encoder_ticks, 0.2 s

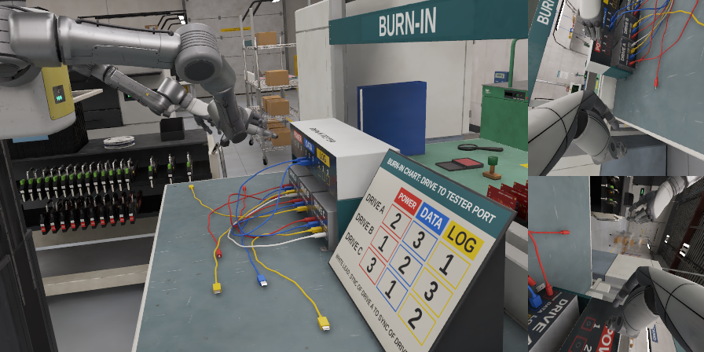R joints 88 7 -116 71 -18 -33 66, 688 267 233, 87 11 -48, -9 99 5, 9, tips 16 33 134, 16 69 136, 7 47 80, -11 44 71. L joints -18 88 -18 113 16 -21 22, 510 588 206, 34 46 -82, -80 59 0, 15, tips 15 -29 134, 17 -72 135, 7 -47 80, -11 -43 71. Torso joints 909. Base. Camera 459 -1206 523, 12 95 -28, 99 -15 -7
3049,2126,733,2851,1839,1668,2802,9,16,33,134,16,69,136,7,47,80,-11,44,71,1843,3044,1840,3333,2227,1813,2295,15,15,-29,134,17,-72,135,7,-47,80,-11,-43,71,909,0,0,2048

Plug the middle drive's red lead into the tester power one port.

3058,2131,726,2916,1862,1611,2782,9,16,32,134,16,68,136,7,47,80,-11,44,71,1843,3044,1841,3333,2227,1813,2296,15,15,-29,134,16,-73,135,7,-47,80,-11,-43,70,909,0,0,2048
